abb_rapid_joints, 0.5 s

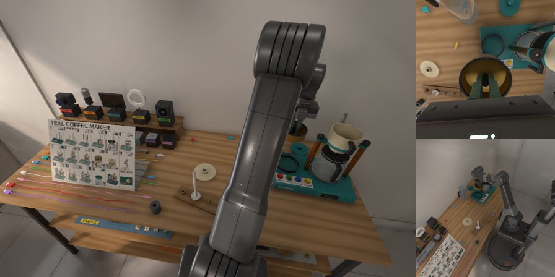R joints 17 41 65 0 74 -13, 593 -228 297, 0 0 -100, -7 -100 0, 13. Torso joints 529. Base. Camera -84 12 780, 76 12 -64, 15 -99 0
MoveAbsJ [16.8,40.6,65.3,0.2,74.1,-12.8], vmax, fine, tool0;
g_MoveTo 12.5;
Set_torso [528.8];
Set_base [0.0,0.0,0.0];

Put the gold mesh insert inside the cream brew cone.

MoveAbsJ [26.9,47.3,46.5,0.1,86.2,-22.2], vmax, fine, tool0;
g_MoveTo 0.0;
Set_base [0.1,0.0,0.0];
